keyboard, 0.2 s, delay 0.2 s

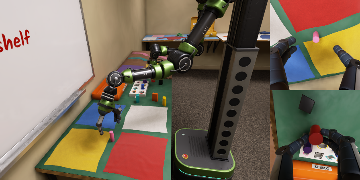R 122 520 1256, 0 100 0, 14 0 -99, 25, tips 0 -21 145, 12 21 146, -12 21 146. L -155 521 640, 0 100 0, -60 0 -80, 90, tips 0 55 145, 12 -53 147, -12 -53 147. Base. Camera 614, -3 46 89, 100 6 0

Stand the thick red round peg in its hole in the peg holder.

R> a10 r1 s35 q6 x15
